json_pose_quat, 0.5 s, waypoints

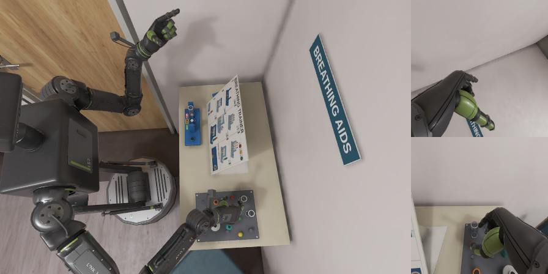R 596 -274 941, 27 46 -84, 86 -50 0, 26, tips 15 18 124, 15 75 125, 7 43 74, -10 40 66, -22 39 60. L 486 265 1367, 52 -64 56, -63 -74 -26, 72, tips 15 12 123, 15 -106 124, 6 -43 75, -10 -40 66, -21 -39 60. Base. Camera 497 -324 1862, 5 36 -93, 98 -21 -3
{"right": {"position": [0.596, -0.274, 0.941], "rotation": [0.138, -0.832, -0.479, -0.242], "gripper": 0.026, "thumb": [0.015, 0.018, 0.124], "index": [0.015, 0.075, 0.125], "middle": [0.007, 0.043, 0.074], "ring": [-0.010, 0.040, 0.066], "little": [-0.022, 0.039, 0.060]}, "left": {"position": [0.486, 0.265, 1.367], "rotation": [0.249, 0.385, -0.263, 0.849], "gripper": 0.072, "thumb": [0.015, 0.012, 0.123], "index": [0.015, -0.106, 0.124], "middle": [0.006, -0.043, 0.075], "ring": [-0.010, -0.040, 0.066], "little": [-0.021, -0.039, 0.060]}, "base": [0.000, 0.000, 0.000]}

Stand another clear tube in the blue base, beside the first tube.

{"right": {"position": [0.660, -0.342, 0.921], "rotation": [0.119, -0.865, -0.419, -0.247], "thumb": [0.016, 0.017, 0.124], "middle": [0.007, 0.044, 0.073], "little": [-0.021, 0.039, 0.060]}, "left": {"position": [0.487, 0.265, 1.367], "rotation": [0.249, 0.385, -0.262, 0.849], "index": [0.016, -0.106, 0.124], "little": [-0.021, -0.039, 0.059]}}
